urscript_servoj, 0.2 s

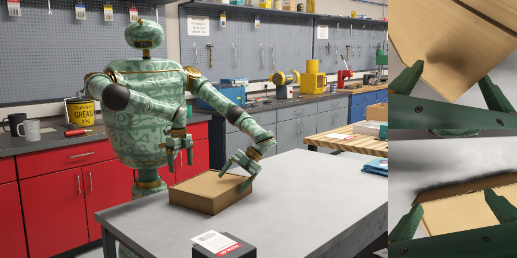R joints 92 20 -111 120 99 -87 118, 330 -48 121, 5 1 -100, -19 98 0, 100. L joints 58 17 -59 54 125 -96 -19, 504 53 68, -28 -63 -72, 87 15 -47, 90. Torso joints 385. Base. Camera 1384 -855 525, -75 63 -19, 65 76 -4
servoj([1.6142, 0.3456, -1.9369, 2.1014, 1.7235, -1.5113, 2.0632]) # right
rq_move(23) # right
servoj([1.0138, 0.2905, -1.0372, 0.9418, 2.1798, -1.6784, -0.3246]) # left
rq_move(45) # left
set_torso([0.385])
set_base([0.000, 0.000, 0.0000])

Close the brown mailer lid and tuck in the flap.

servoj([1.6140, 0.3451, -1.9371, 2.1005, 1.7237, -1.5116, 2.0629]) # right
servoj([0.9988, 0.3014, -1.0430, 0.9949, 2.1679, -1.6605, -0.2966]) # left
rq_move(46) # left
